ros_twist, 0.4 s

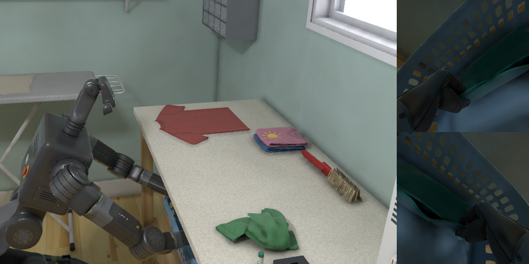R 733 -111 347, 7 0 -100, 100 0 7, 3, tips 16 33 127, 23 51 126, 4 51 126, -13 48 123, -28 49 109. L 733 141 347, 7 0 -100, -100 0 -7, 3, tips 15 -31 126, 22 -50 126, 4 -48 125, -13 -46 121, -28 -88 110. Base. Camera 129 -1595 1638, 27 87 -40, 96 -28 3

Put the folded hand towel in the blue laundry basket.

right_twist: {linear: {x: -0.015, y: 0.001, z: -0.013}, angular: {x: 0.00, y: 0.05, z: 0.00}}
right_gripper: {position: 0.000}
right_thumb: {thumb_x: 0.000, thumb_y: 0.000, thumb_z: 0.000}
right_index: {index_x: 0.000, index_y: 0.000, index_z: 0.000}
right_middle: {middle_x: 0.000, middle_y: 0.000, middle_z: 0.000}
right_ring: {ring_x: 0.000, ring_y: 0.000, ring_z: 0.000}
right_little: {little_x: 0.000, little_y: 0.000, little_z: 0.000}
left_twist: {linear: {x: -0.015, y: 0.000, z: -0.013}, angular: {x: -0.01, y: 0.07, z: 0.00}}
left_gripper: {position: 0.000}
left_thumb: {thumb_x: 0.000, thumb_y: 0.000, thumb_z: 0.000}
left_index: {index_x: 0.000, index_y: 0.000, index_z: 0.000}
left_middle: {middle_x: 0.000, middle_y: 0.000, middle_z: 0.000}
left_ring: {ring_x: 0.000, ring_y: 0.000, ring_z: 0.000}
left_little: {little_x: 0.000, little_y: 0.000, little_z: 0.000}
cmd_vel: {linear: {x: 0.000, y: 0.000}, angular: {z: 0.000}}
